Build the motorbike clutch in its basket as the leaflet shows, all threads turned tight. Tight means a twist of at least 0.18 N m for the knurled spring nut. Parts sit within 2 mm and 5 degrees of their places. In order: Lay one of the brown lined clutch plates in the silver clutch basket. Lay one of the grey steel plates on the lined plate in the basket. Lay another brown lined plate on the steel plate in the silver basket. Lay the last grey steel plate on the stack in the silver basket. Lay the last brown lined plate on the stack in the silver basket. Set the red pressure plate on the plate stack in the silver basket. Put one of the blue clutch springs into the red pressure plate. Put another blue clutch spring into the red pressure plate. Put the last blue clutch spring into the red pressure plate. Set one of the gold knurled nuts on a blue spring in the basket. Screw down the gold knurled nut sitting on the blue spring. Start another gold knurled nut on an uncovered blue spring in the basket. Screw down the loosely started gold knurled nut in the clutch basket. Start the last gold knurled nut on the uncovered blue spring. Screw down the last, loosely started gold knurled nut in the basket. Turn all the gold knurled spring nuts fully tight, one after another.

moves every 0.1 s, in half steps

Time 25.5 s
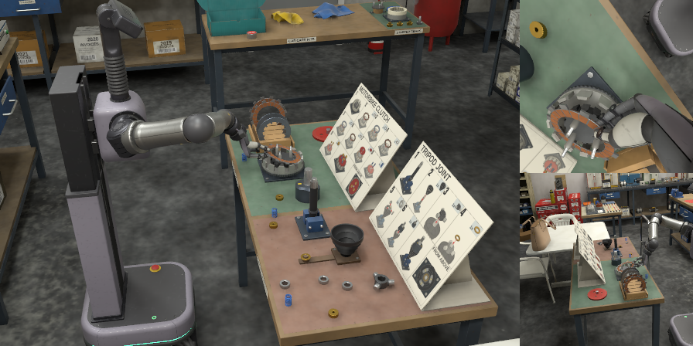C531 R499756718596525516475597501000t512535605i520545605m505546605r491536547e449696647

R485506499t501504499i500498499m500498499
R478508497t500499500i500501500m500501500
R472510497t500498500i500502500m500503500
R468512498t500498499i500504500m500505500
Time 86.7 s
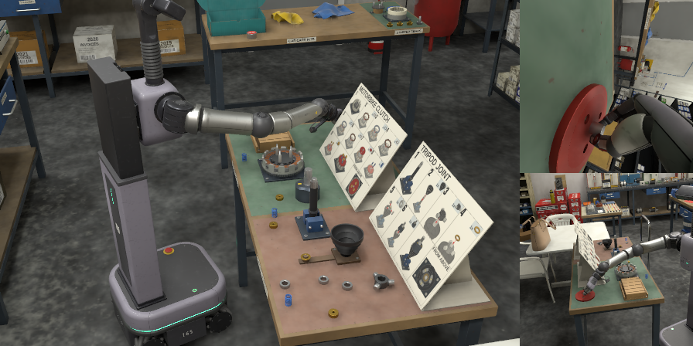C531 R580770788570571493509500600005t513526604i513550605m505537553r492535548e493730718

Rm500501499r500501499
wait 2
R496474499
R491452497500498500500
R470428487500490500500e506480448
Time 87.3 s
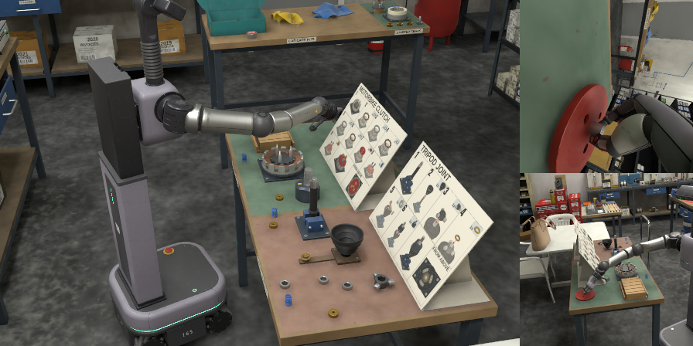C531 R579768788570571494509500600006t513526604i513550605m505538553r492536547e494729717

R445416474500482500500
R422408460500474500500
R406404451500470500500
R398408445500466500500e482474382
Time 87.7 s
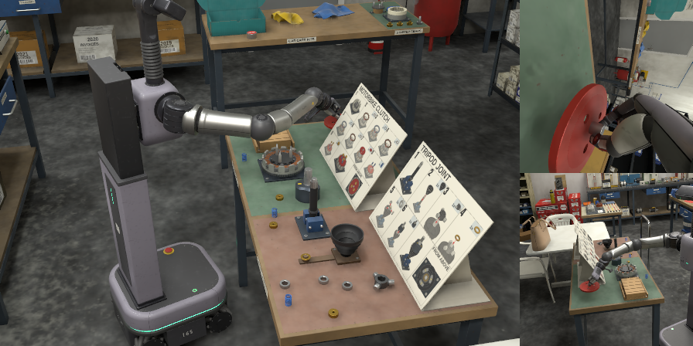C531 R569754783571571502497500600006t513526604i513550605m505538553r492536547e494725702

R395414442500466500500e473482387
R394428434500464500500
R394440427500464500500
R395456417500464500500
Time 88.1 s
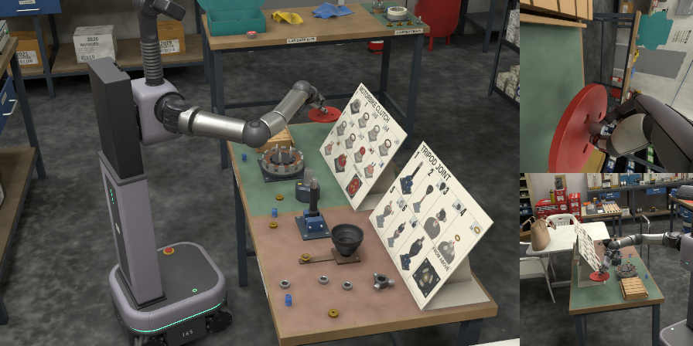C531 R553742773569571516478500598006t513526604i513550605m505538553r492536547e489721683

R394470408500464500500
R394482400500464500500
R394490396500464500500
R394496396499466503500
